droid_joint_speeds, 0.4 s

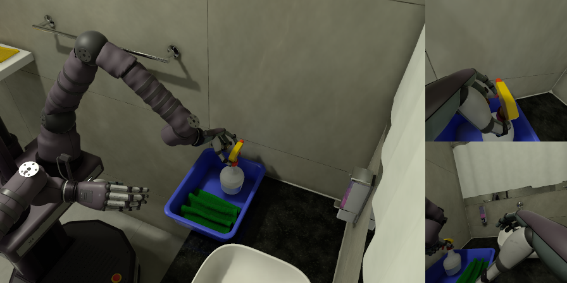R joints 51 66 100 147 35 -70 -52, 473 46 287, 45 72 -53, 87 -22 43, 114, tips 15 -24 137, 21 109 141, 4 109 141, -13 110 136, -28 111 118. L joints -21 30 -34 105 82 -36 -6, 655 395 181, 68 5 -73, 0 -100 -7, 42, tips 14 -2 140, 15 -82 141, 6 -36 70, -9 -35 62, -23 -34 56. Torso joints 528. Camera 973 -447 1102, -31 65 -69, 90 43 0

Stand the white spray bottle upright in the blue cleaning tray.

[-0.01, 0.00, 0.00, 0.00, 0.00, 0.00, 0.00, 0.00, 0.000, 0.000, 0.000, 0.000, 0.000, 0.000, 0.000, 0.000, 0.000, 0.000, 0.000, 0.000, 0.000, 0.000, 0.000, 0.02, 0.05, 0.01, 0.01, -0.06, 0.00, 0.09, 0.76, 0.000, 0.000, 0.000, 0.000, 0.000, 0.000, 0.000, 0.000, 0.000, 0.000, 0.000, 0.000, 0.000, 0.000, 0.000, 0.000]
